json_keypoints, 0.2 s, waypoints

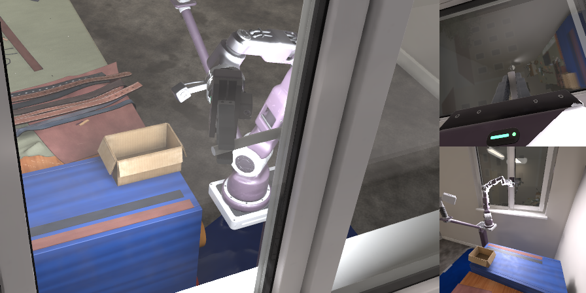R 395 377 1515, 42 91 0, 0 0 -100, 17. Camera 796 1094 2198, -37 -68 -64, -90 42 8
{"arm": {"points": [344.7, 268.5, 1515.2, 395.2, 377.3, 1533.5, 395.2, 377.3, 1496.5]}}

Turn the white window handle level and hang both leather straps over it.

{"arm": {"points": [345.0, 269.9, 1513.4, 393.4, 379.3, 1549.7, 395.2, 379.3, 1479.8]}}
